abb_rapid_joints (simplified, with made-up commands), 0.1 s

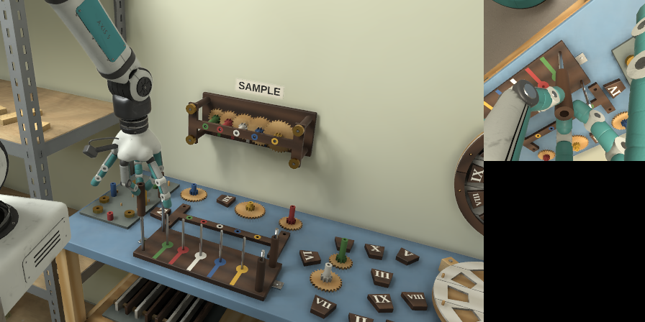R joints 22 9 135 2 32 -10, 417 -138 195, 8 -1 -100, 97 -25 8, 13, tips 0 -13 146, 100 -32 140, 8 12 146, -10 13 146, -89 -29 145. Torso joints 778. Base. Camera -422 -462 688, 90 10 -43, 14 -99 6
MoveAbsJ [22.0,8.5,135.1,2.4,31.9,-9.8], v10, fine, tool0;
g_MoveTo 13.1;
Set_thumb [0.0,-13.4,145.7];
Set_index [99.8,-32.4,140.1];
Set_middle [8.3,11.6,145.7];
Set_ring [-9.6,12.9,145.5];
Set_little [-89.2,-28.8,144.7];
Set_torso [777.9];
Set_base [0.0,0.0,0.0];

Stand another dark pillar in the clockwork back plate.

MoveAbsJ [22.1,9.3,135.2,2.5,31.0,-10.0], v40, fine, tool0;
g_MoveTo 0.4;
Set_thumb [0.0,1.0,136.5];
Set_index [100.3,-32.6,139.9];
Set_middle [-0.9,0.6,137.4];
Set_ring [-0.8,2.7,138.4];
Set_little [-89.8,-28.9,144.5];
Set_base [0.0,0.2,0.0];
